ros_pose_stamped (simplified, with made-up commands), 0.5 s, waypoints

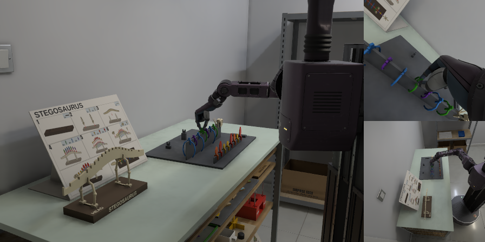R 327 -565 111, 0 0 -100, 92 -40 0, 0, tips 13 31 104, 14 47 105, 5 37 55, -8 34 50, -18 34 45. Base. Camera 359 913 474, 4 -97 -22, -100 -4 0
pose: {position: {x: 0.3267, y: -0.5648, z: 0.1108}, orientation: {x: -0.838, y: -0.546, z: -0.002, w: 0.000}}
gripper: {position: 0.0000}
thumb: {thumb_x: 0.0126, thumb_y: 0.0307, thumb_z: 0.1045}
index: {index_x: 0.0135, index_y: 0.0469, index_z: 0.1052}
middle: {middle_x: 0.0053, middle_y: 0.0369, middle_z: 0.0548}
ring: {ring_x: -0.0081, ring_y: 0.0336, ring_z: 0.0497}
little: {little_x: -0.0179, little_y: 0.0336, little_z: 0.0449}
base: {forward: 0.0000, left: 0.0000, turn_left: 0.000}

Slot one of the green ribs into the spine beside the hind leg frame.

pose: {position: {x: 0.3737, y: -0.5177, z: 0.1948}, orientation: {x: -0.840, y: -0.542, z: -0.003, w: 0.000}}
gripper: {position: 0.0003}
thumb: {thumb_x: 0.0135, thumb_y: 0.0376, thumb_z: 0.1020}
index: {index_x: 0.0147, index_y: 0.0395, index_z: 0.1025}
middle: {middle_x: 0.0052, middle_y: 0.0368, middle_z: 0.0544}
ring: {ring_x: -0.0082, ring_y: 0.0337, ring_z: 0.0495}
little: {little_x: -0.0179, little_y: 0.0345, little_z: 0.0439}
base: {forward: -0.0001, left: -0.0001, turn_left: 0.000}
